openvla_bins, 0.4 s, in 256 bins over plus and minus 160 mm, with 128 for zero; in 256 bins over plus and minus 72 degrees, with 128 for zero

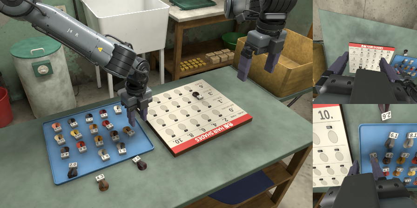R -66 54 887, -1 78 62, -80 37 -47, 38. L 290 -94 730, -1 78 62, -90 27 -35, 94. Base. Camera 1461, 1 -78 -62

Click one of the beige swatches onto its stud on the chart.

112 148 129 128 127 127 103 128 128 128 128 128 128 255 128 128 128
